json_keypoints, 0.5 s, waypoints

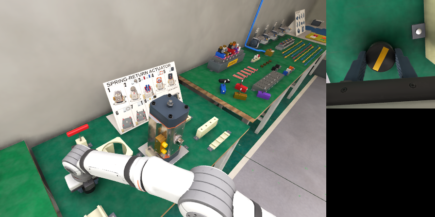R 710 409 763, 17 2 -98, 9 -100 -1, 47. Base. Camera 311 390 1451, 61 -46 -65, -54 -84 8
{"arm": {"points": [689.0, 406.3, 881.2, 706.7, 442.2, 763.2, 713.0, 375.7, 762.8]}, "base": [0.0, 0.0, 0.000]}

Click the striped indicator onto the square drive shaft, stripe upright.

{"arm": {"points": [666.5, 388.6, 951.7, 699.9, 431.2, 840.9, 713.2, 375.9, 838.3]}, "base": [-0.5, 0.0, 0.000]}
